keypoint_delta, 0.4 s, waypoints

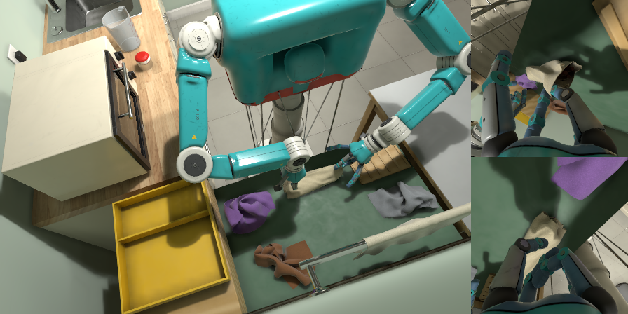R 74 942 390, 0 100 0, -10 0 99, 27, tips 0 -12 123, -17 0 78, 0 28 123, 11 0 101. L 241 946 435, -68 71 -19, 67 70 25, 0, tips 0 6 126, 75 0 122, 0 -6 128, -75 0 122. Base. Camera 1773, -12 88 46, 99 14 0

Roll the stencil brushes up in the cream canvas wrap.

R502497500499501504501500495i500500501m500500500r503500497 L500500500503503501497497499t500477486i500500500m500532479r500500500 B500500500
